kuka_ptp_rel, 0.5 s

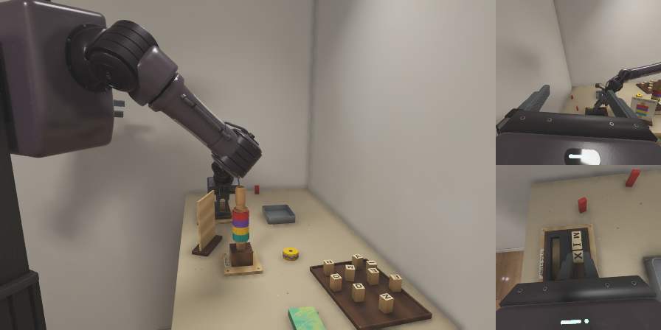R joints 41 28 -57 71 -36 -26 -124, 628 -77 54, 49 35 -80, 58 -81 0, 19. L joints -20 31 36 133 -57 12 -142, 451 218 398, 70 -71 -7, -70 -67 -24, 110. Torso joints 826. Base. Camera -397 -720 475, 86 45 -23, 46 -89 0

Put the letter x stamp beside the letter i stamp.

R: PTP_REL {A1 0.33, A2 -1.16, A3 -0.51, A4 -2.23, A5 0.84, A6 0.75, A7 -0.89}
R: GRIP(0.0)
L: PTP_REL {A1 0.07, A2 0.04, A3 -0.09, A4 -0.07, A5 0.02, A6 -0.04, A7 -0.01}
